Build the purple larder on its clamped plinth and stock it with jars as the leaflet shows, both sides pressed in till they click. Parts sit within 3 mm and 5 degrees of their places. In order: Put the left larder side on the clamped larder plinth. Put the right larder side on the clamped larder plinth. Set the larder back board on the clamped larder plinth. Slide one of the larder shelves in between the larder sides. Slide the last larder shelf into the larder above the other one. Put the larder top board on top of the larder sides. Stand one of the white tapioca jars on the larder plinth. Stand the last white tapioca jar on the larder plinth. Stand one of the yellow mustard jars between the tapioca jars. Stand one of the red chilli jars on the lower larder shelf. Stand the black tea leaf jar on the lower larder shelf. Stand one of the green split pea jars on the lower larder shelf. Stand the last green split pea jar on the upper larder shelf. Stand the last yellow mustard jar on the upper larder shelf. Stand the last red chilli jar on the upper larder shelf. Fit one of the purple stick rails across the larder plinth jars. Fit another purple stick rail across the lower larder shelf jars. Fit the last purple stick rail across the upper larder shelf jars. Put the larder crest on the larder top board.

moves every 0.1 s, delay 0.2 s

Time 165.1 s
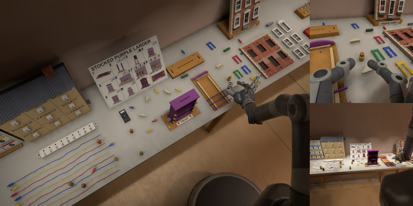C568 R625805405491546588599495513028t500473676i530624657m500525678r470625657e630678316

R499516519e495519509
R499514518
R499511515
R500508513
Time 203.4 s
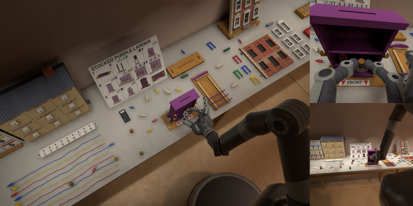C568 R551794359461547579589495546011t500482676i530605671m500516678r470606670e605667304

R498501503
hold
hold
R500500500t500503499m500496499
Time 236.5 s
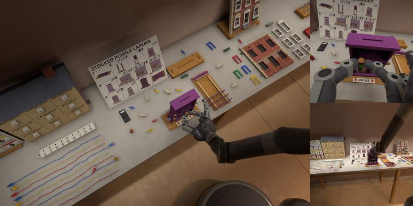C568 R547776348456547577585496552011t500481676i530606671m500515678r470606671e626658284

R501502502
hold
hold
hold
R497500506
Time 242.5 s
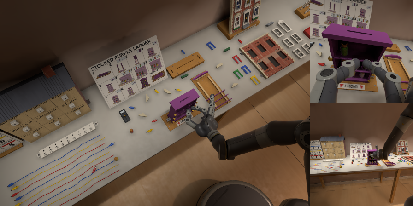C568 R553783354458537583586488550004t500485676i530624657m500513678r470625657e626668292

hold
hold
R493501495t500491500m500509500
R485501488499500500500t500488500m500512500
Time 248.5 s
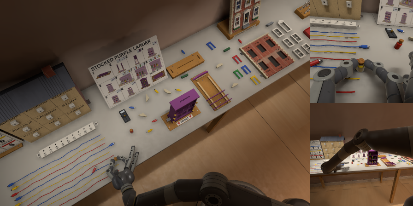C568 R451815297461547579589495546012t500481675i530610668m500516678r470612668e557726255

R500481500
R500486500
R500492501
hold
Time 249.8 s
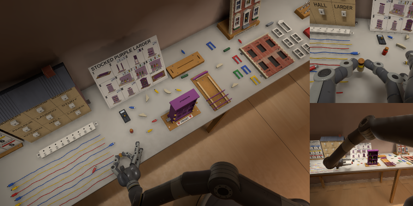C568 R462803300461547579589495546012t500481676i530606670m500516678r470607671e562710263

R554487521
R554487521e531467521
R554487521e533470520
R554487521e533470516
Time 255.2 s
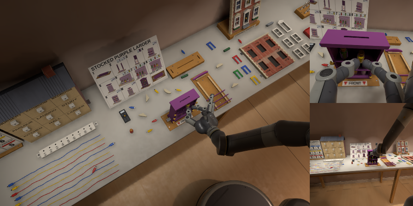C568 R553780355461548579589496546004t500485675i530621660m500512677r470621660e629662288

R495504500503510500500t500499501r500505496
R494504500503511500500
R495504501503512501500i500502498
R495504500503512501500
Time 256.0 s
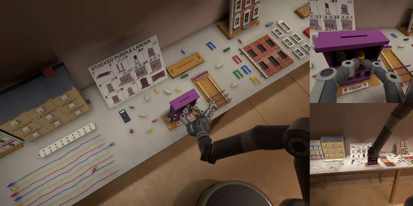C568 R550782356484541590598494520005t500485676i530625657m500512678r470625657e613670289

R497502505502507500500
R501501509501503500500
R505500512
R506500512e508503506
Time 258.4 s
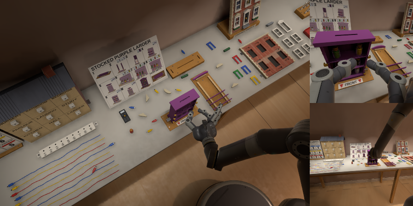C568 R557777349482538591598495521024t500476676i530625657m500523678r470625657e615666286

R500451475498493503500
R498450474498493503500e526458452
R495451474498493504500
R494452475498493505500
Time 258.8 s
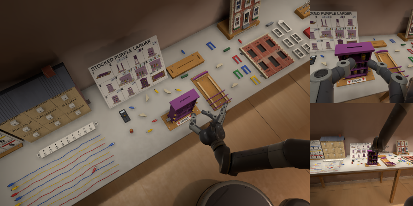C568 R557757339472539587595500531027t500474676i530625657m500524678r470625657e625647271

R491453475497493506500
R488455475496493506500
R484456475495492506500
R479456475493490506500
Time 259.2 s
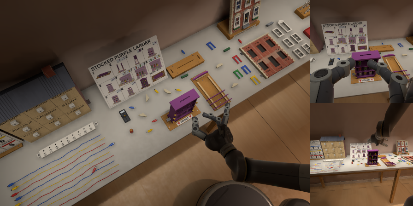C568 R553736328459540582591509541027t500474676i530625657m500524678r470625657e634632245

R473460475491489506500
R469469479489489504500
R469478485489490502500
R478489493492493500500
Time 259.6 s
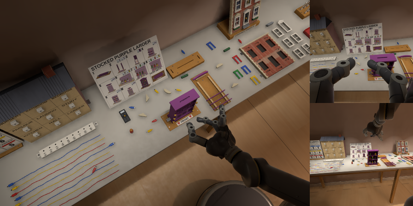C568 R543718316444544570583522552028t500474676i530625657m500524678r470625657e639627217

R487497497496496499500
R490501499497497500500
R491502499497498500500
R491501499498498499500
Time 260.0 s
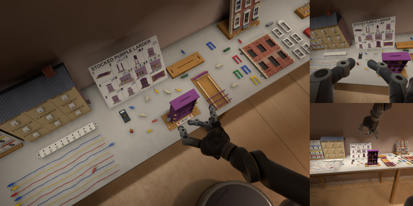C568 R534714312438551560578528556028t500474676i530625657m500524678r470625657e640627214

R492501499498498499500
R491501498498498499500
R491501499497498499500
R492501499497498499500
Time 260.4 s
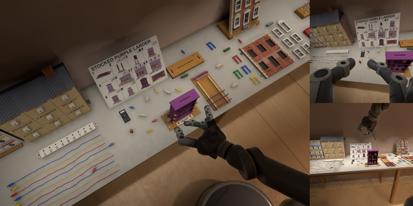C568 R531715312437553557577529557028t500474676i530625657m500524678r470625657e639627218

R491500499498498500500
R491500498498498500500
R491501498497498499500
R490502499497498499500
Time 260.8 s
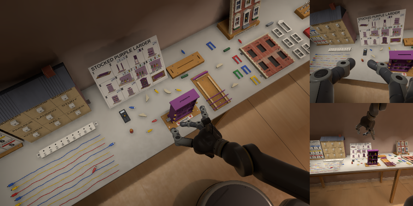C568 R527715311436556553575531559028t500474676i530625657m500524678r470625657e638628221

R488507500497498497500e491502511
R485510501497497496500e487503513
R482512501496497495500e483504516
R480515502496497495500e482505519
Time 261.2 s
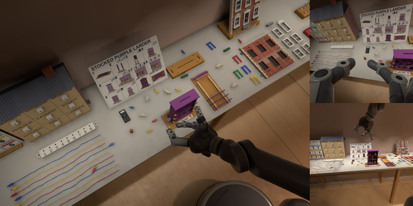C568 R522717311435560547573532560028t500474676i530625657m500524678r470625657e636628226

R481514503496497495500
R484513503496497496500
R477522503496496494500
R467537508495495490500
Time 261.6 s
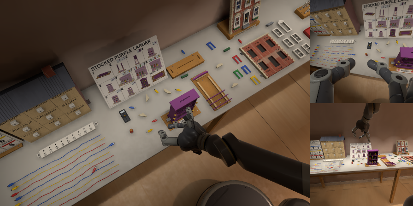C568 R515723312438567541573531561028t500474676i530625657m500524678r470625657e630630232

R462547511495495489500
R466549513497495489500
R471548512499496490500
R473549513500496490500
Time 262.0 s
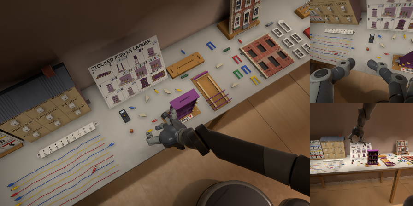C568 R499743316447579530572523565028t500474676i530625657m500524678r470625657e610641249

R473552514502496490500
R475553515503496491500
R478552514503496492500
R479552515504497492500e464545513
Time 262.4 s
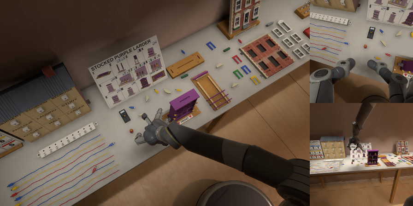C568 R488766323459586528571511570028t500474676i530625657m500524678r470625657e590657258

R481551515504497493500e467546510
R483549514504496494500e470545506
R486540512504497495500e477539504
R489531509504498497500e483532503
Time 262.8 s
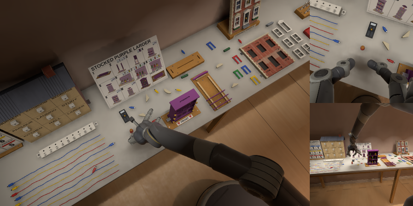C568 R481787328467590530568500574028t500474676i530625657m500524678r470625657e578673262

R493520507503498498500
R497512504502499499500
R498505502
hold
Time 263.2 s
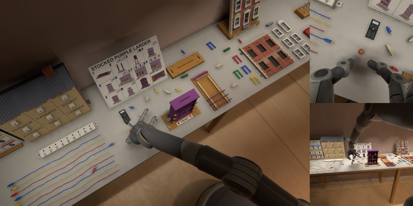C568 R476800332471590533565493576028t500474676i530625657m500524678r470625657e569689264

hold
hold
hold
R498506503
R495513505
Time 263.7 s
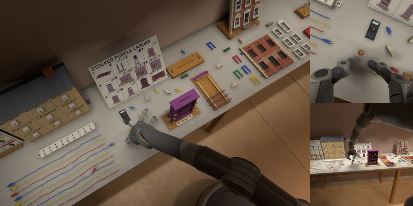C568 R476800332471590533565493576028t500474676i530625657m500524678r470625657e569689264

R493521507
R491524509
R492522508
R494517507
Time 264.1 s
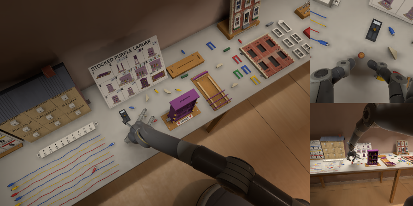C568 R474807335471590533565493576028t500474676i530625657m500524678r470625657e567696265

R496514505
R497512504
R498507503
hold
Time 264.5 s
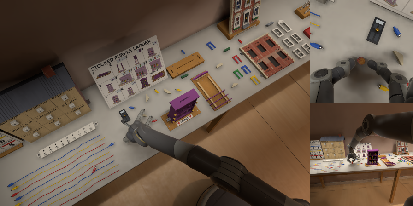C568 R471815338471590533565493576028t500474676i530625657m500524678r470625657e565709268

hold
hold
Rt500505500m500496500
Rt500511500m500489500
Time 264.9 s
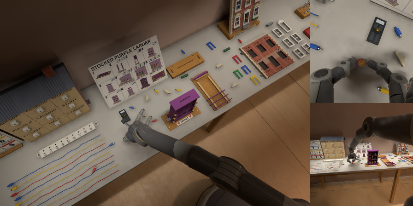C568 R471816338471590533565493576028t500474676i530625657m500524678r470625657e565709268

Rt500504499i500498502m500496499r500498502
Rt500503500i500499500m500498500r500499500
Rt500501500m500499500
Rt500505499i500497502m500494499r500498502
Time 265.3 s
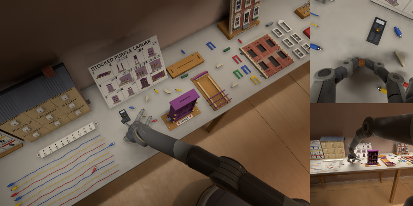C568 R471816338471590533565493576016t500479676i530624658m500519677r470625657e565709268

Ri500495504m500493498r500497502
Rr500497503
R500499500i500494505r500495504
R500493500i500494505r500493505
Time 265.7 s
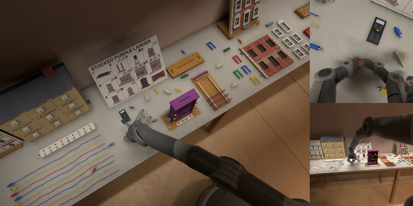C568 R471816338471590533565493576013t500481676i530620661m500517678r470619662e565709268

R500486500i500494505
R500481500i500493505
R500478500i500492505r500495503
R500481499i500493505r500495503
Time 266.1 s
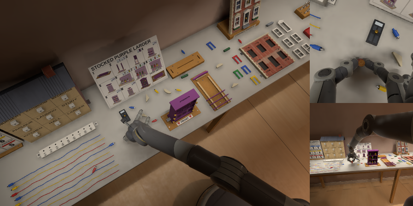C568 R471810338471590533565493576013t500481676i530613666m500517678r470612667e566705267

R500486499
R500493500i500497502r500496502
hold
hold
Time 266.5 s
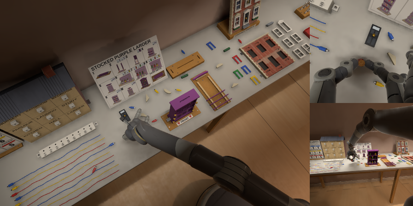C568 R471804338471590533565493576013t500481676i530607670m500517678r470607670e567701267

hold
R507497496
R516493490500501500500
R527489483500503500500
R536487477500504500500
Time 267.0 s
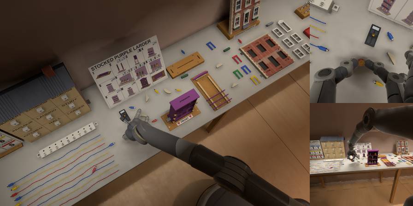C568 R472804338471590533565493576013t500481676i530605671m500517678r470605671e567699266

R542485473500504500500
R546484472500505499500
R548485474499505499500e518457478
R548488478499505499500e519463481
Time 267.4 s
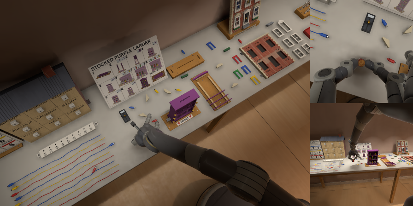C568 R486798328472589535569493572013t500481676i530605671m500517678r470605671e572678258

R547493487500505499500e516473485
R545499496500505498500e514481490
R544505506499506498500
R544510515499507499500
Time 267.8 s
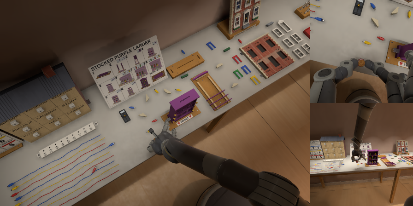C568 R507793318474589537574494567013t500481676i530605671m500517678r470605671e580661249

R544514524500508499500
R543518530500508499500
R542521533500507500500
R542521535500507500500
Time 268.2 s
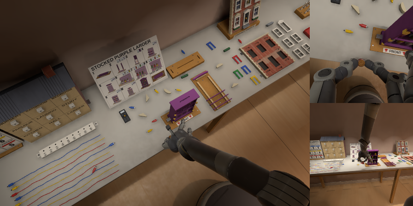C568 R530798326480590539581493558013t500481676i530605671m500517678r470605671e584659252

R539519532500506500500
R535517528500505500500
R527513521500505500500
R517508515
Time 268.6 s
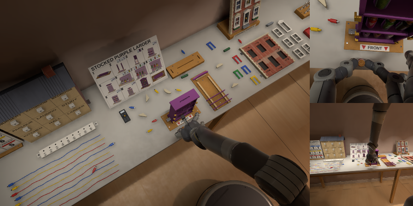C568 R546806339483590541586493550013t500481676i530605671m500517678r470605671e587663261

R508504507500501499500
R503501502
hold
hold
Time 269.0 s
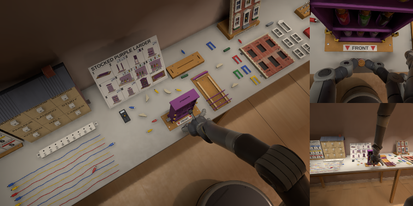C568 R554810345486590541588493546013t500481676i530605671m500517678r470605671e589666268

R500504500
R500509500
R500511500
R500510500
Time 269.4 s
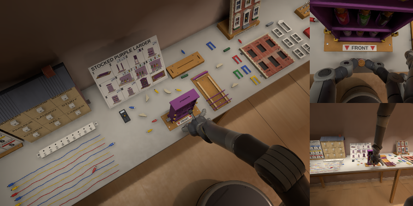C568 R555811345486590541588493546013t500481676i530605671m500517678r470605671e588666268

R500507500
R500505500
hold
R500501500500500501500
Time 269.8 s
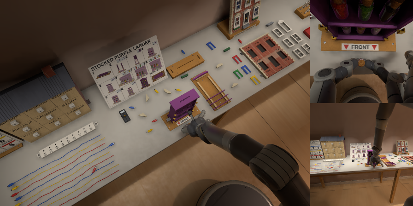C568 R554815345486590541588493546013t500481676i530605671m500517678r470605671e586670269

hold
hold
Rm500496499
Rt500501500m500499500
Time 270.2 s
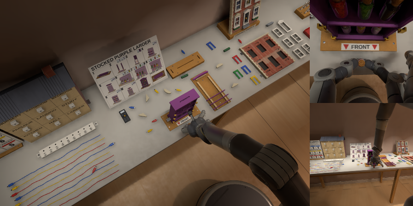C568 R554816345485590541588493546013t500481676i530605671m500517678r470605671e587670269

Rt500499500m500501500
Rt500497500m500502500
Rt500496500m500503500
R500500500t500495500m500504500
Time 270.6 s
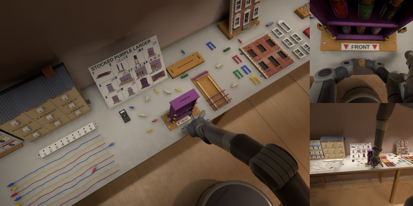C568 R554816345485590541588493546014t500481676i530605671m500518678r470605671e587670269

Rt500494500i500509494m500505500r500509494
Ri500514490r500513492
Ri500515489r500516489
Ri500511491
